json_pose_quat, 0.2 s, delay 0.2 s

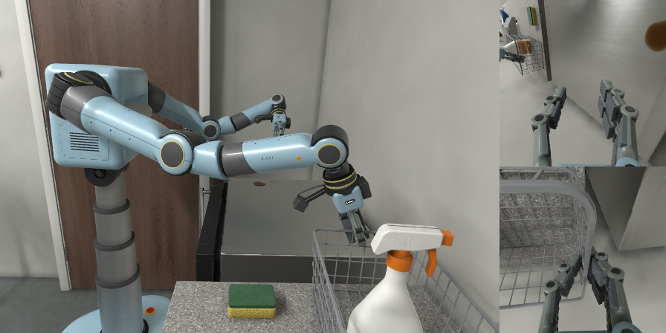R 720 -469 998, 41 8 -91, 1 100 9, 5. L 622 161 1053, 0 -77 -64, 0 64 -77, 47. Camera 451 -1063 1340, 4 95 -30, 100 -3 4
{"right": {"position": [0.720, -0.469, 0.998], "rotation": [0.211, 0.014, 0.976, 0.044], "gripper": 0.005}, "left": {"position": [0.622, 0.161, 1.053], "rotation": [0.002, 0.000, 0.905, -0.425], "gripper": 0.047}}

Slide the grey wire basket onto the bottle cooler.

{"right": {"position": [0.714, -0.424, 1.004], "rotation": [0.211, 0.012, 0.976, 0.055], "gripper": 0.000}, "left": {"position": [0.622, 0.162, 1.053]}}
